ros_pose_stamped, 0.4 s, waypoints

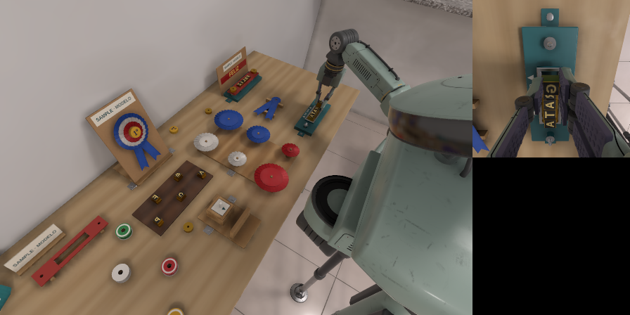R 416 -554 926, 0 0 -100, -100 3 0, 19. Base. Camera 293 351 1586, 30 -55 -78, -85 -52 4
pose: {position: {x: 0.4156, y: -0.5540, z: 0.9256}, orientation: {x: -0.696, y: 0.718, z: 0.000, w: 0.001}}
gripper: {position: 0.0186}
base: {forward: 0.0000, left: 0.0000, turn_left: 0.000}

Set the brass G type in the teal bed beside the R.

pose: {position: {x: 0.4163, y: -0.5537, z: 0.9205}, orientation: {x: -0.696, y: 0.718, z: -0.001, w: 0.001}}
gripper: {position: 0.0138}
